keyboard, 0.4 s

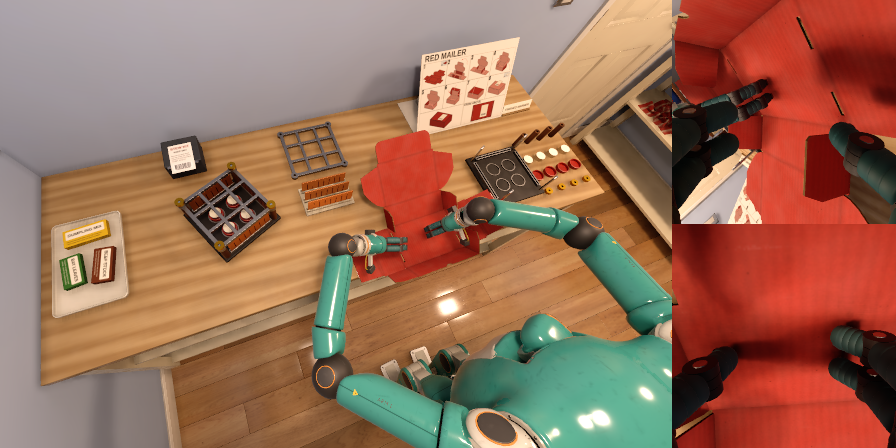R 441 953 415, -9 98 16, -93 -3 -35, 59, tips 0 -39 145, 12 38 146, -12 37 146. L 250 879 332, 74 60 30, -67 68 30, 59, tips 0 38 146, 12 -37 147, -12 -38 147. Base. Camera 974, 8 91 40, 100 -8 0

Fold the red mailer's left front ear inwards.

R> z6 L> a15 r1 s41 k15 q20 l9 x1
